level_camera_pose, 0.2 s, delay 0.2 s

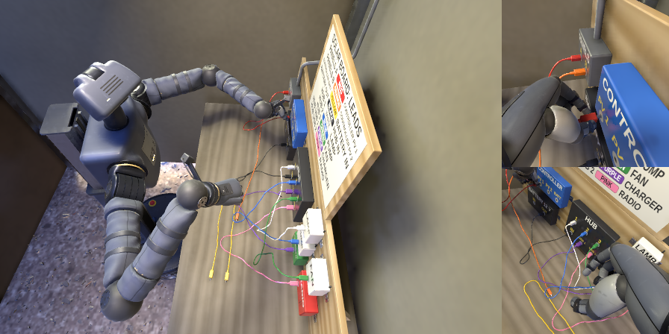R -43 754 404, -10 97 23, 91 0 41, 24, tips 15 20 125, 15 74 125, 7 43 74, -10 40 66, -21 39 60. L 207 903 901, 61 79 4, 6 0 -100, 1, tips 15 -36 124, 15 -59 126, 7 -45 63, -10 -43 56, -22 -42 51. Base. Camera 1116, 4 83 56, 100 -5 0
R489689351490597523591500541024t500500500i500500500m500500500r500500500l500500500 L552726475561579504506500400001t500500500i500500500m500500500r500500500l500500500 B500500500

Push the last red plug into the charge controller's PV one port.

R489688351490597523591500541023l500501500 L553726475561579504507500400000t504476490i504524489
